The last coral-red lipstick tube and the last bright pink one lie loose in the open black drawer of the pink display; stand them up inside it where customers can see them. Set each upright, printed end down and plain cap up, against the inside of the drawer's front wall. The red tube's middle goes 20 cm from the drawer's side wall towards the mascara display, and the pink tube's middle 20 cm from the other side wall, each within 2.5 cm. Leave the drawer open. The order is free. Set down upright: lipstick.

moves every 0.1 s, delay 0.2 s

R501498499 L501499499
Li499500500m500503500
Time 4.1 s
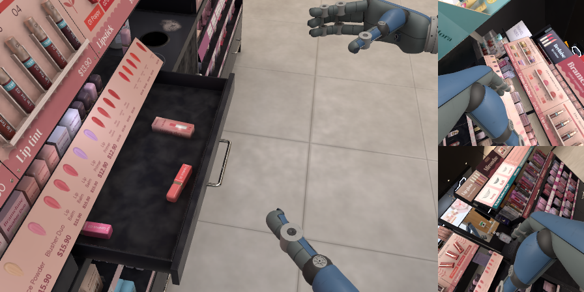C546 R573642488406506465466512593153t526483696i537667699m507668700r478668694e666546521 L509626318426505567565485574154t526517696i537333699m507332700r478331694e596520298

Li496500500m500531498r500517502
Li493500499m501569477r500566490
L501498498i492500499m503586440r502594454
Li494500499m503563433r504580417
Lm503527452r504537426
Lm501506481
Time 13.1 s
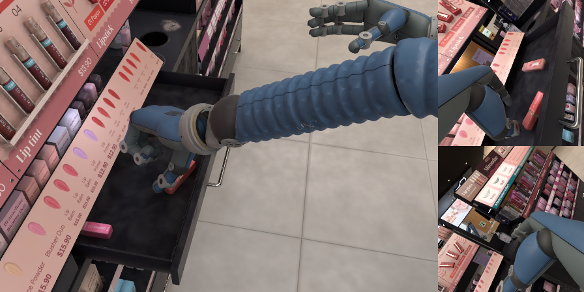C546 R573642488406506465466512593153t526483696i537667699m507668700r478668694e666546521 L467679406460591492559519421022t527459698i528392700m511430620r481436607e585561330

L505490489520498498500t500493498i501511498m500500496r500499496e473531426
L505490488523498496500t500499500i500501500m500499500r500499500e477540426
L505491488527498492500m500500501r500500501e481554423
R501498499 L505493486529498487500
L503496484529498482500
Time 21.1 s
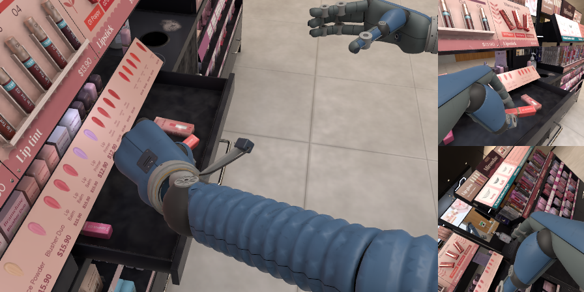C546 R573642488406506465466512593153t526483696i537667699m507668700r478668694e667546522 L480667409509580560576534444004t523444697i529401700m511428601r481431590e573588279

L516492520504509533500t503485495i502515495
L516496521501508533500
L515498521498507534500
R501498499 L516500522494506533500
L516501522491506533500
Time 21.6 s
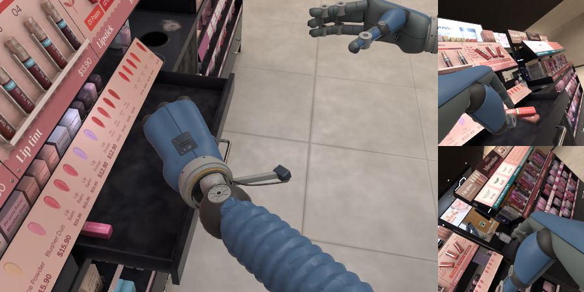C546 R573642488407507465466512593153t526483696i537667699m507668700r478668694e666546522 L485662418479574563542566437003t523444697i529402699m511428601r481431590e576611271

L516501523487506531500
L516501524484505530500
L515498524482504528500
R501498498 L515498524479504527500
R501498498 L516497524477503524500
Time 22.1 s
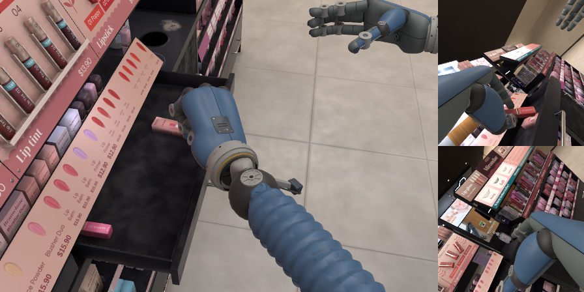C546 R573642488406506465466512593153t526483696i537667699m507668700r478668694e666546522 L489663428449568553504563423003t523444697i529402699m511428601r481431590e577616275

L514497523475502521500e488423549
Re497501499 L513497520474501518500e494412559
L512499517473501515500e503407570
L511500514474501512500
L510502512477500509500
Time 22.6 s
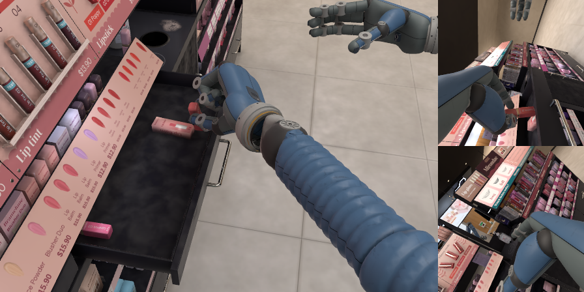C546 R573642488406506466466512593153t526483696i537667699m507668700r478668694e666546522 L493663438428561532484531406003t523444697i529402699m511428601r481431590e573586293

R502498499 L510507507482499506500t502485496
L511513503488499503500
R501498498 L510517499
L509516497
L506511497t503490498i502509498m500499499
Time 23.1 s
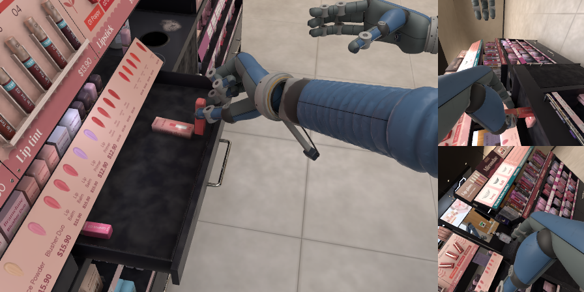C546 R573642488406506465466512593153t526483696i537667699m507668700r478668694e666546521 L497666441420558516482502402003t522444697i529402699m511428601r481431590e579565314

L504506498t503494499i501505499
hold
hold
hold
hold
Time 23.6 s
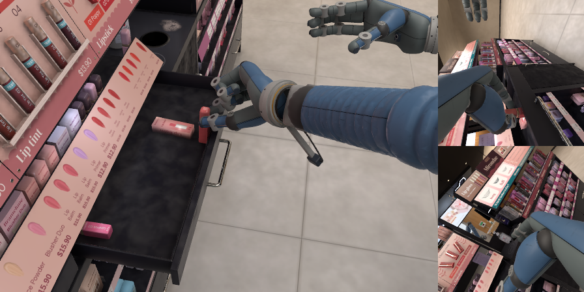C546 R573642488406507465466512593153t526483696i537667699m507668700r478668694e666546521 L498671441421559515482501402005t523445698i530401699m511427601r481431590e579567315

L501498498
R501498498
L500497498
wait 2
R501498499
hold
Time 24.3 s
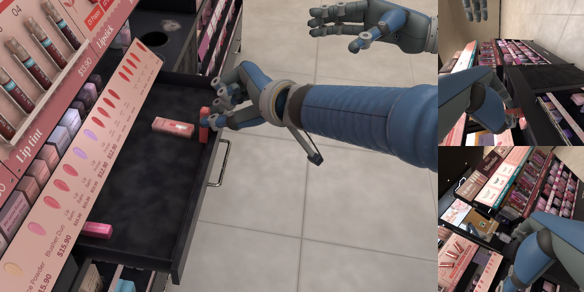C546 R573642488406507465466512593153t526483696i537667699m507668700r478668694e666546521 L498670441421559515482501402005t523445698i530401699m511427601r481431590e579566315

hold
Lt501497499i500503499
L502497499t501500500i500501500
Lt500502500i500499500
L504495498t500503500i500497500
L509486496t500504500i500496500
L516475495t501511500i499491500m500500503r500502504
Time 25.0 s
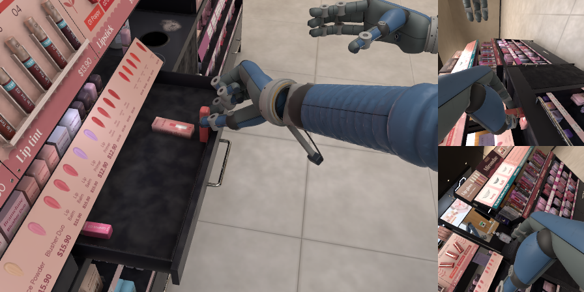C546 R573642488406506465466512593153t526483696i537667699m507668700r478668694e666546521 L499670441421559515482501402008t523447698i530399700m511427601r481431590e579566315

L523463494t502513500i498490500m500503511r500502508
L528459493t503510500i498494500m500503512r500502508
L527459493m500502512r500501509
L525464493m500500508r500502508e513465503
L519471494m500500504r500502507
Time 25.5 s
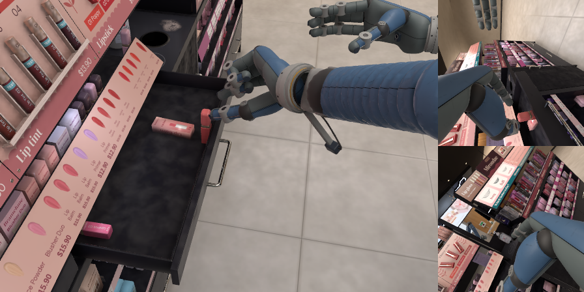C546 R573642488406506465466512593153t526483696i537667699m507668700r478668694e666546522 L508656439421559516482502402025t525460698i528389700m511431613r481434599e582551312

L514478496m500499503
L509486497m500499503
Lt501500500r500500501
hold
hold
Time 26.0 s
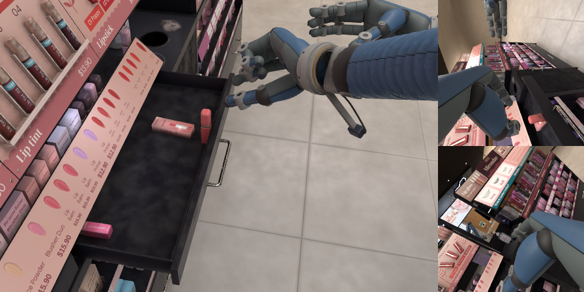C546 R573642488406506465466512593153t526483696i537667699m507668700r478668694e666546522 L513648438421559516482502402025t526461698i528389700m511430619r481436606e586541311

Lt500497501i502496500
Lt500497500i501492501
Li502492501
Li502492501
Li502491501
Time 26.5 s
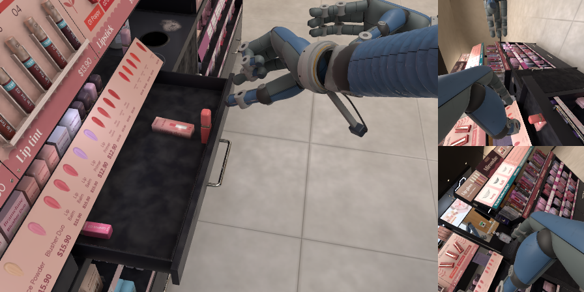C546 R573642488406507465466512593153t526483696i537667699m507668700r478668694e666546521 L513648438421559515482501402026t527458698i529382700m511430620r481435606e586541311

Li502492501
Li503492500
Li503492500
Li503492500
Li503492500
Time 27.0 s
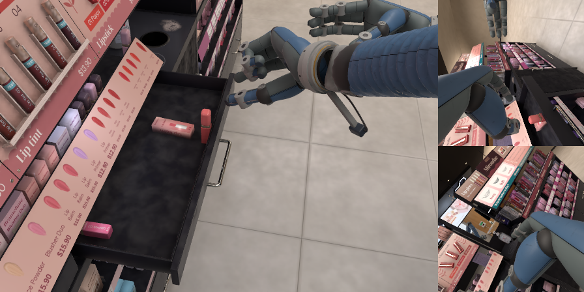C546 R573642488406506465466512593153t526483696i537667699m507668700r478668694e666546521 L513648438421559515482501402032t527458698i533370701m511430620r481435606e586541311

Li503492500
Li504492500
Li503492499
L500499496500499500500i502492499
L497499487499496501500i501492499
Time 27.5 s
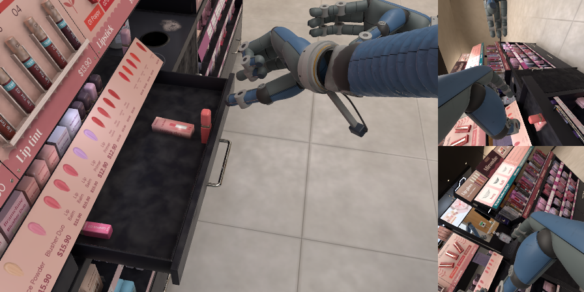C546 R573642488406506465466512593153t526483696i537667699m507668700r478668694e666546521 L513648438421559515482501402039t526458698i539357701m511430620r481435606e586541311

L494500475497493502500i501492499
L490501461495489503500i501492498e512483512
L486502451493486503500i500492498e516479517
L482503442491482503500i500492498e521476523
L480503437489480503500i500492498e524475529
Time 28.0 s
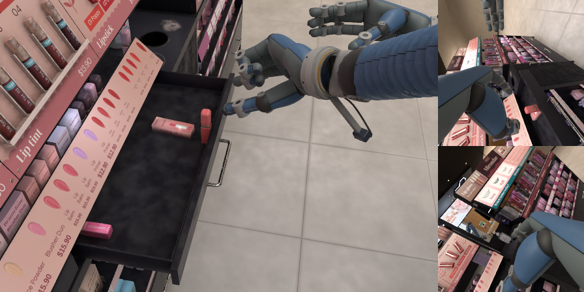C546 R573642488406506465466512593153t526483696i537667699m507668700r478668694e666546522 L510649427418557504493497400045t526458698i540344699m511430620r481435606e589535312

L479504434488479502500i501492498
L478503434488479501500i501492498
L478504433488478500500i501492498e528486541
L478503433488478499500i501492497e519495532
L478503433488478499500i500492497e510502524
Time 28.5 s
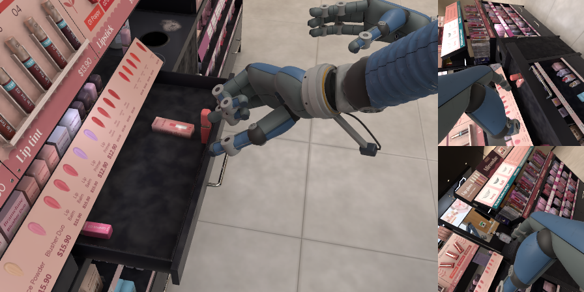C546 R573642488406506465466512593153t526483696i537667699m507668700r478668694e666546522 L501651398420554473521482404052t526458698i541331696m511430620r481435606e598525321

L477503433489478498500i500492497e505507521
L477503433489478497500i500492497e502511521
L477504434490478496500t501499500i501492497e498515517
L478503438490480496500i501492497e491520509
L479503441491481496500i501492497
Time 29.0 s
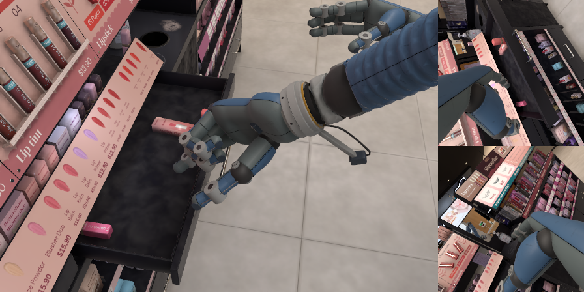C546 R573642488406507465466512593153t526483696i537667699m507668700r478668694e666546521 L491653368436549441548466419058t526458698i541319691m511430620r481435606e601525328

L481505447492483496500i500492496
L483508453494485496500i500492496
L486511461495488496500i501492496
L488514469496491497500i501493496
L492515480498494498500
